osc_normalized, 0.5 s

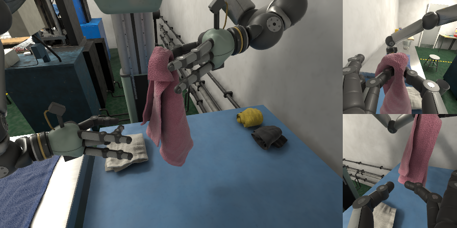R 538 -78 1071, -39 91 -15, 91 41 8, 20, tips 0 -21 144, 23 100 131, 0 17 145, -23 101 131. L 537 64 1231, 7 -98 -18, -100 -7 0, 1, tips 0 12 146, 23 -78 145, 0 -7 147, -23 -83 143. Base. Camera 904 4 1378, -77 14 -62, 19 98 -2

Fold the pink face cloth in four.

[0.084, 0.193, -0.058, 0.114, -0.047, 0.239, 0.56, 0.000, -0.019, 0.007, 0.000, 0.007, -0.006, 0.000, 0.029, 0.013, 0.000, 0.014, -0.012, 0.000, 0.002, 0.000, 0.000, 0.000, 0.000, 1.00, 0.000, 0.000, 0.000, 0.000, 0.000, 0.000, 0.000, 0.000, 0.000, 0.000, 0.000, 0.000, 0.000, 0.000, 0.000]
